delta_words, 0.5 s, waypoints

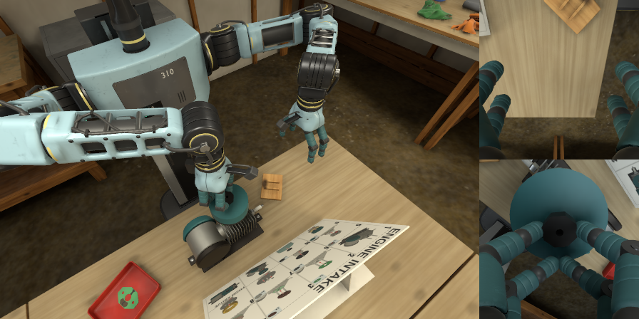R -81 492 272, 0 100 0, -20 0 -98, 24, tips 18 -20 131, 19 21 131, -19 6 127, -19 -7 127. L 136 508 440, 0 100 0, -54 0 84, 100, tips 19 58 131, 19 -58 131, -19 -58 131, -19 58 131. Base. Camera 723, -5 79 61, 100 7 0

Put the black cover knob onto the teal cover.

R right 6 up 1 away 10 cw 38 close 15t500507498i500488496m500502501r500498501 L right 1 tipaway 0 close 1t500501500i500499500m500500500r500501500 B500500500
